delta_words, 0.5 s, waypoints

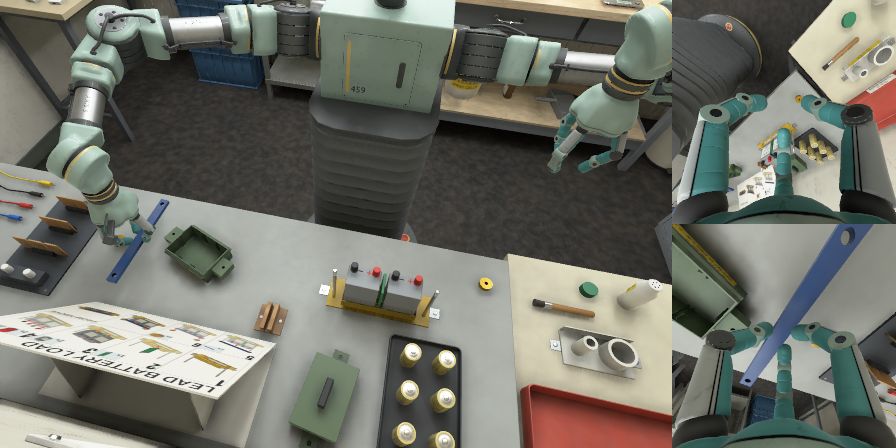R -448 709 459, -1 100 0, -97 -1 22, 23, tips 0 -23 147, 15 10 145, -14 9 145. L 446 476 489, 0 100 0, 88 0 -47, 46, tips 0 31 146, 26 -15 146, -27 -16 146. Base. Camera 776, 2 82 57, 100 -2 0

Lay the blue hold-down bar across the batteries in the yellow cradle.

R right 110 up 40 near 30 ccw 17 close 15t500506498i501496500m501495499 L right 1 tipaway 0 close 1t500500500i499500500m501500500 B500500500
